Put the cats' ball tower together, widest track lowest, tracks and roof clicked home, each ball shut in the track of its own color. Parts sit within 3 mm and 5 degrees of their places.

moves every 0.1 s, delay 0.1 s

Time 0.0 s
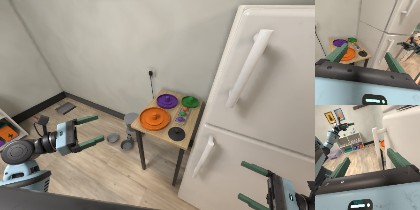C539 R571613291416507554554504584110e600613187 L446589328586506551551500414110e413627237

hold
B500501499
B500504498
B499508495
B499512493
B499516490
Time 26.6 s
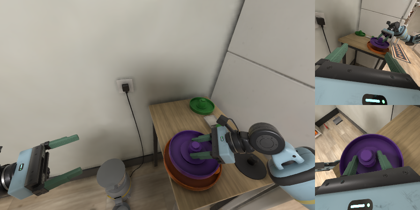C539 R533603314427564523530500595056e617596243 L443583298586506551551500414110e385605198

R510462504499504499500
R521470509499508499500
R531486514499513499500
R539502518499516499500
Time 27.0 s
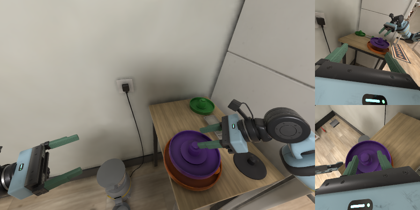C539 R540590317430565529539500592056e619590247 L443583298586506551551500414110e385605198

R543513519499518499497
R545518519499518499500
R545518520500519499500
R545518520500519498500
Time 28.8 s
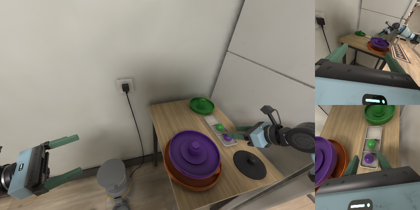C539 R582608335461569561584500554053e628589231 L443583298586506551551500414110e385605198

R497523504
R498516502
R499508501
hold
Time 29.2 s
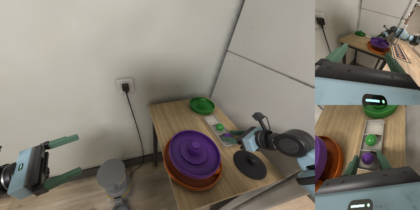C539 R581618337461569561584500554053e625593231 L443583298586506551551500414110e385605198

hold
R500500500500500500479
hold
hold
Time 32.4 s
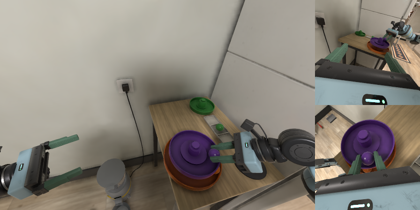C539 R549604308432568528538501592036e627590231 L443583298586506551551500414110e385605198

R500503500
hold
hold
hold
R500491500
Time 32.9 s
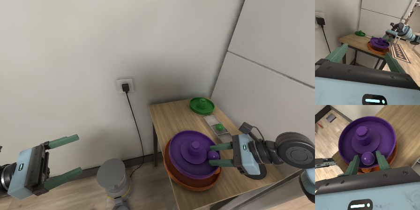C539 R549606307432568528538501592049e627591230 L443583298586506551551500414110e385605198

R501482502
R503478512501503500500
R505480523501506500503
R507488538501510501500
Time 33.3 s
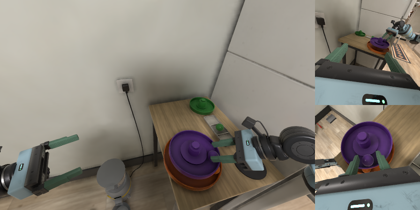C539 R550600310433568529540500592049e627589233 L443583298586506551551500414110e385605198

R510498549501512501500
R511504554501514501500
R512505555502515501504
R512505555502514501500
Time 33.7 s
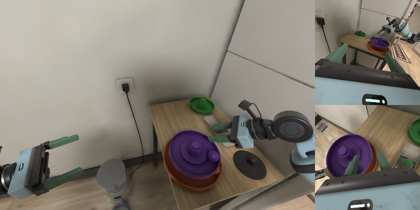C539 R554598329438567541554500584052e622590243 L443583298586506551551500414110e385605198

R513505556502514501500
R513505556502515501500e481497526
R513505555502515501504e481495526
R513504555502515501500
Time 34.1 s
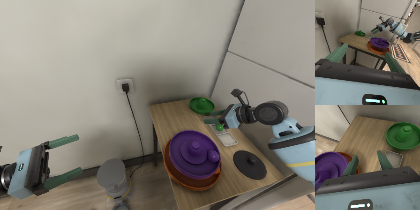C539 R559600352446565554570499571056e613590254 L443583298586506551551500414110e385605198

R513505555502515501500
R513505555502515501500
R513505554502514501503
R512504550502513501500
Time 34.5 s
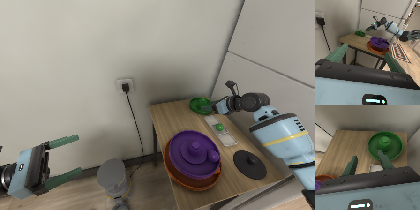C539 R564602376458562566584499555060e603587267 L443583298586506551551500414110e385605198

R511503544502512501500
R509502532501509500500
R506502520501506500500
R503501509
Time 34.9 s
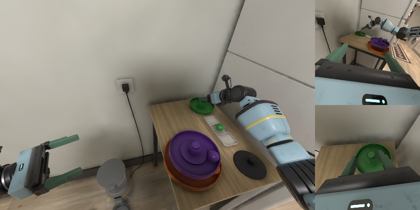C539 R568604394467561572591500541063e591580278 L443583298586506551551500414110e385605198

hold
hold
R500501500
R500502501
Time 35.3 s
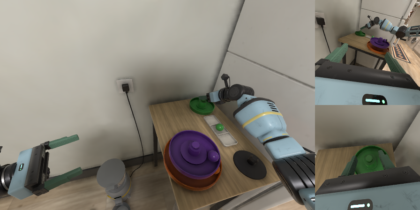C539 R569604396469560574592500539063e589579279 L443583298586506551551500414110e385605198

R500508502
R499516503500501500500
R498525504
R498528506
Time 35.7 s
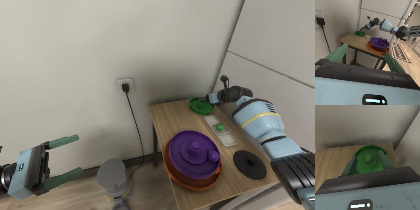C539 R569607397470560574592500538063e588579280 L443583298586506551551500414110e385605198

R499523505
R499516503
R500509501
R500503501
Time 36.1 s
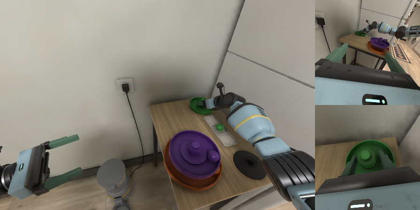C539 R568617399470560574593500538063e583579281 L443583298586506551551500414110e385605198

hold
R500500500500500500470
hold
hold
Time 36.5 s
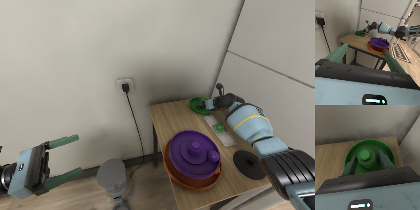C539 R568618399470560574593500538055e582579282 L443583298586506551551500414110e385605198

hold
hold
hold
R500491500
R499481499e511498498
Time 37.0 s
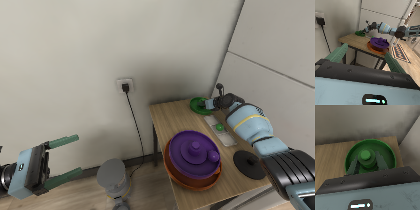C539 R568618399470560574593500538043e582579281 L443583298586506551551500414110e385605198

R496468493500497500500e518499494
R491461485500494500500e522502491
R483463472500489500500
R477474461500484500500
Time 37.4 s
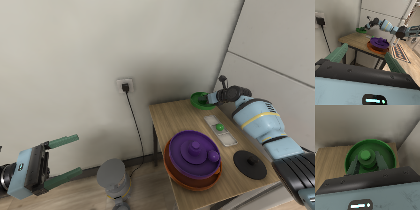C539 R565603395466560572590499543043e589579279 L443583298586506551551500414110e385605198

R474481455500482501500
R473485452500481501500
R473487451500482500500e520510481
R475487450500483500500
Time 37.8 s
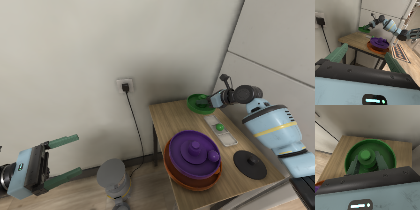C539 R553595373448560560575499566043e601586269 L443583298586506551551500414110e385605198

R477488449499484501500
R479489448499484501500
R481489448500485500500
R482490448500487500500
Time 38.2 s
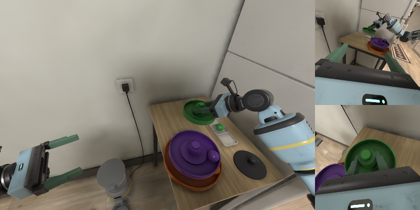C539 R545590351436560547558499581043e608589261 L443583298586506551551500414110e385605198

R482490447500488501500
R482490447500487501500e514502483
R483491448500487500500
R484492450499488500500
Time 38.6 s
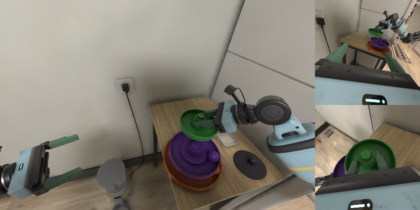C539 R538587331429560537545499589043e612591255 L443583298586506551551500414110e385605198

R487496457499489500500
R490500468500491501500
R494507481500494501500
R497511492500496500500
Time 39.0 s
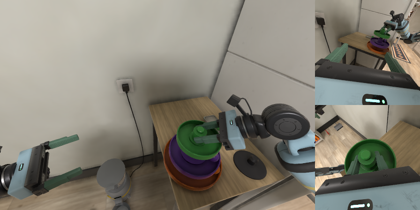C539 R533587314424560526532500595043e616593249 L443583298586506551551500414110e385605198

R499508498500498500500
hold
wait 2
R500501500
R500503500
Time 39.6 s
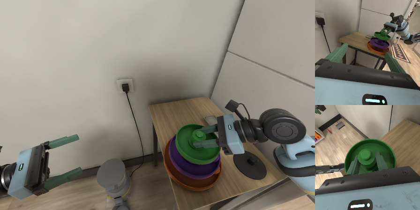C539 R533589314424560524530500595043e616593248 L443583298586506551551500414110e385605198

R500505500
R500505501
R500505501
R500505500
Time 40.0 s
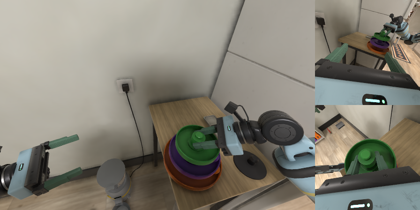C539 R533591314424560524530500595043e616594247 L443583298586506551551500414110e385605198

R500506500
R500506500
R500506500
R500507500500500500500
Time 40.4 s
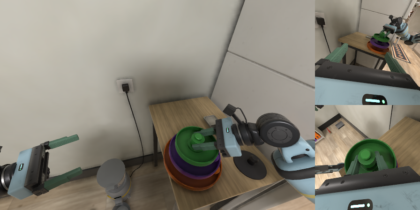C539 R533593314424560524530500595043e616595246 L443583298586506551551500414110e385605198

R500509500
R500511500
R500513500
R500515500
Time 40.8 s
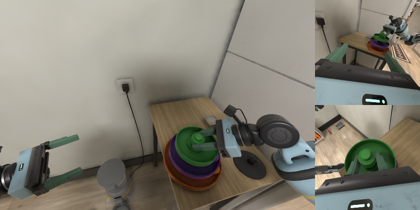C539 R533593314423559525530499595043e616596245 L443583298586506551551500414110e385605199

R500500501500500500500
R500501501499500499500
hold
hold
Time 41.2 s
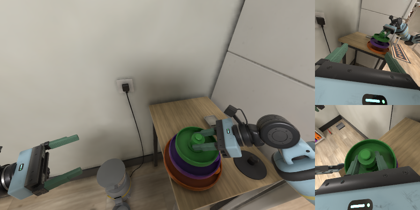C539 R533593314423559525530500595043e616596245 L443583298586506551551500414110e385605198

hold
hold
R500500500
R500499500
R500498500
hold
hold
R500500500500500500500
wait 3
R500500500500500500513
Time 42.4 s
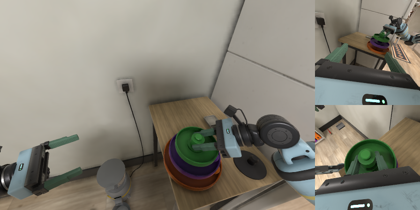C539 R533593314423559525530500595043e616596245 L443583298586506551551500414110e385605198

hold
hold
hold
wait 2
R500491500499500499500
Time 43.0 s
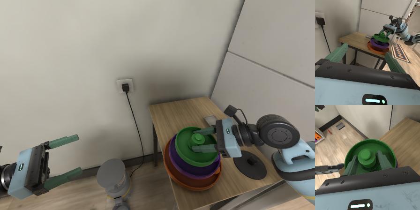C539 R533593314423559525530500595056e616596245 L443583298586506551551500414110e385605198

R500480500
R502466501500501499500
R505458503500502499500
R512462509500505499500
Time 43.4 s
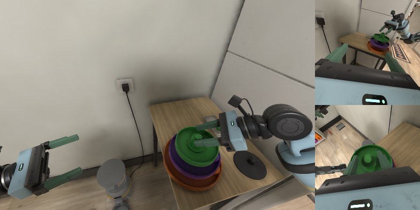C539 R533582314424560525531500595056e616592249 L443583298586506551551500414110e385605198

R519475516499509500500
R529496523499513499500
R535514528499515499500
R538525530499516499500
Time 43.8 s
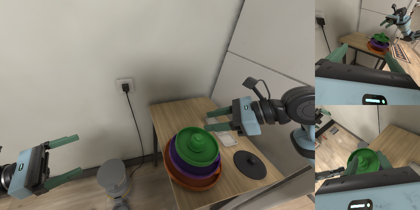C539 R543575322429561535545500589056e619586253 L443583298586506551551500414110e385605198

R537529529499516499500
R536531528499516499500
R536532528499516499497
R537532528499517498500
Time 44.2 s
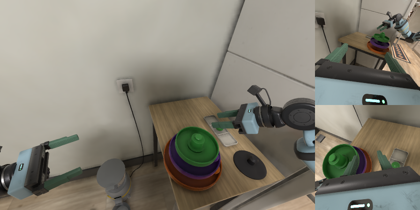C539 R561590336442563551567501575053e621589245 L443583298586506551551500414110e385605198

R537531528499517498500
R534528525500515498500
R529524522500513499500
R521518516499509499500
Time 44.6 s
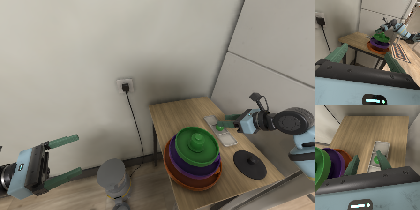C539 R574601346454565561580500560053e621591243 L443583298586506551551500414110e385605198

R513511510500506499500
R506505505
R502502501500501500500
hold
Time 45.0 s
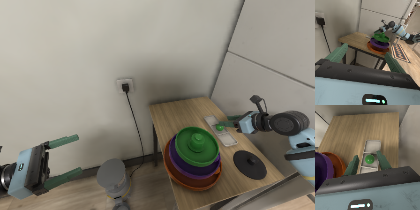C539 R579605350459565564584500554053e620592243 L443583298586506551551500414110e385605198

hold
R499507502
R498515503
R497524504501500500500
R497527505
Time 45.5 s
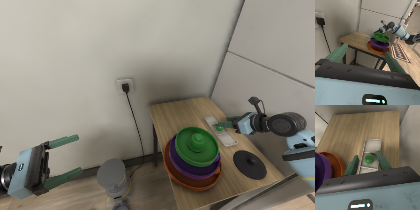C539 R578608350459565564584500554053e619593243 L443583298586506551551500414110e385605198

R497524504501500501500e495507498
R498515503
R499508501
hold
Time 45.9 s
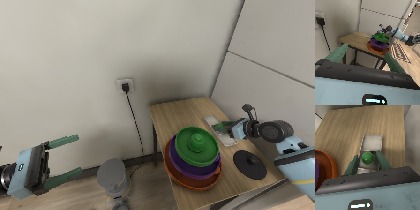C539 R577618352459564565584500554053e616597242 L443583298586506551551500414110e385605198

R500500500
R500499500500500500480
hold
hold
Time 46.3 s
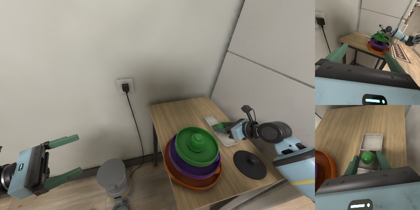C539 R577618352459564565584500554046e616597242 L443583298586506551551500414110e385605198

R500500500500500500493
hold
hold
R500491500
R500480499
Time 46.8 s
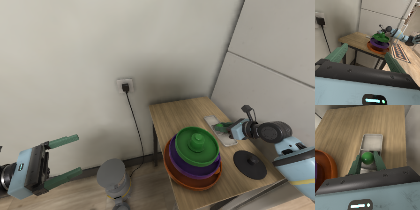C539 R577618352459564565584500554036e616597242 L443583298586506551551500414110e385605198

R497465496500498500500
R493456491500496500500
R485455482499491499500
R477462471499486499500
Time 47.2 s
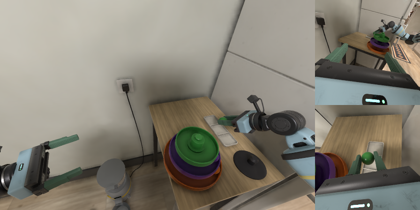C539 R575602349456564563582500557036e619593244 L443583298586506551551500414110e385605198

R472472464499483499500e511488497
R468479460499481499500
R467483459499480499500
R467484458499480499500
